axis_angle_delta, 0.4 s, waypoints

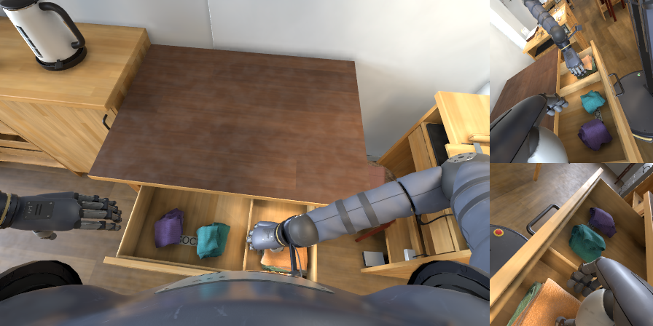R 228 -69 738, -3 -19 -98, 13 97 -19, 45, tips 15 17 124, 21 77 125, 4 76 125, -12 77 122, -27 79 109. L 230 350 963, 0 0 -100, -18 98 0, 96, tips 15 22 118, 21 -115 119, 4 -115 120, -12 -116 116, -28 -113 96. Base. Head 0 62. Camera 114 0 1496, 47 0 -88, 0 -100 0

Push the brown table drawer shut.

right position: 0.4 2.6 7.7; rotation: -0.88 0.47 0.00 0.9; gripper: 4.5; thumb: 0.0 0.0 0.0; index: 0.0 0.0 0.0; middle: 0.0 0.1 0.0; ring: 0.0 0.0 0.0; little: 0.0 0.0 0.0
left position: 0.0 0.0 0.0; thumb: 0.0 0.0 0.0; index: 0.0 0.1 0.0; middle: 0.0 -0.1 0.0; ring: 0.0 0.0 0.0; little: 0.0 0.0 0.0
